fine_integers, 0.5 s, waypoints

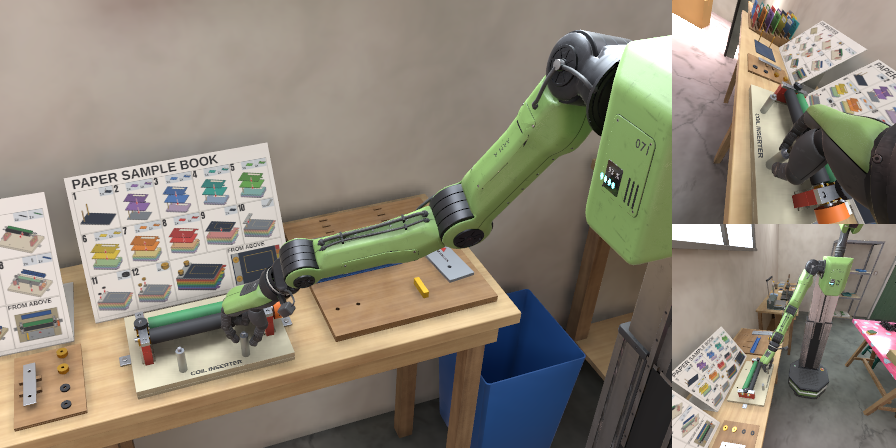R 562 -392 61, 4 -4 -100, 86 -51 5, 10, tips 16 29 124, 17 63 126, 7 45 63, -10 43 56. Base. Camera 698 633 1052, -24 -78 -58, -95 31 -1
56171,-39199,6072,26816,15357,187,1005,1633,2905,12359,1662,6322,12557,653,4498,6345,-990,4318,5590,0,0,0

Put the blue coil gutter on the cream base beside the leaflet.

56197,-39214,8142,26745,15316,226,1253,1558,2636,12406,1479,6632,12569,656,4231,7199,-987,4128,6475,22,0,3
